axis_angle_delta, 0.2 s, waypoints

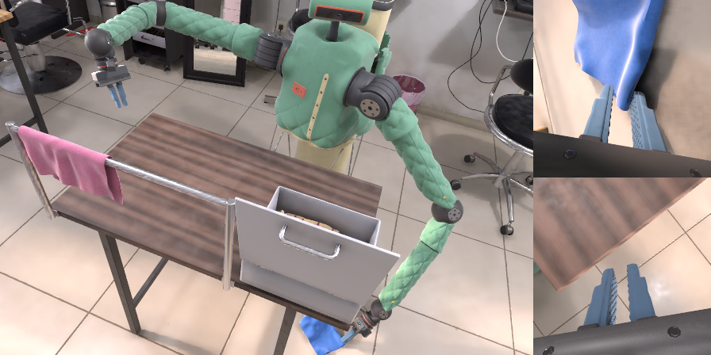R 664 -461 849, 9 42 -90, 99 -16 2, 13. L 458 555 23, 68 -30 -67, -61 27 -74, 20. Camera 1330 586 1653, -62 -38 -69, -60 80 10

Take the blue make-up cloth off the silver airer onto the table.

right position: 0.0 0.0 0.0
left position: 0.2 -0.1 -0.2; rotation: 0.32 0.95 0.00 0.3; gripper: 2.0
